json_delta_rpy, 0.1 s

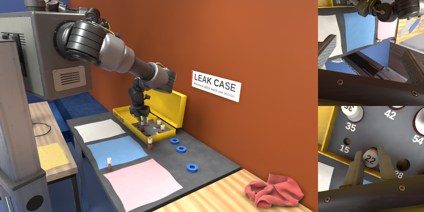R 546 -42 881, 33 9 -94, 26 -97 0, 23. L 536 177 1256, -16 -63 -76, -47 -63 62, 110. Base. Camera -350 -877 1427, 74 59 -34, 63 -78 1

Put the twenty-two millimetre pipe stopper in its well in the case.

{"right": {"position": {"x": 0.6, "y": -0.1, "z": -0.9}, "grip": 0.16}}
